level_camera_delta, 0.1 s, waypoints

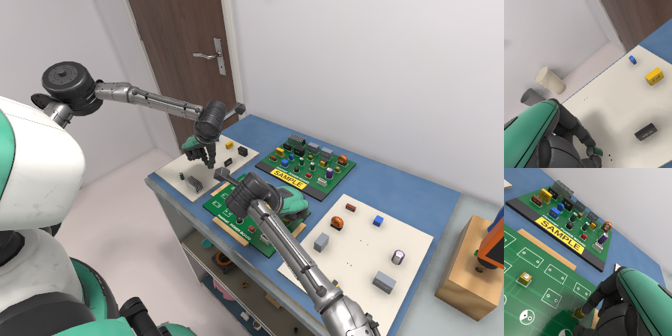R 27 500 388, 1 100 4, 71 -4 71, 7, tips 15 31 125, 16 61 125, 7 44 74, -10 40 66, -21 39 60. L -183 473 600, 1 100 0, 73 -1 -69, 3, tips 15 -33 124, 16 -57 126, 6 -45 63, -10 -43 56, -22 -42 51. Base. Camera 551, -6 64 76, 100 10 0

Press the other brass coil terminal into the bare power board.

R497495499496501502501t500500500i499502501m500500500l500500500 L502501501500500500497t502486496i502513495m500500500r500500500l501501500 B500500500
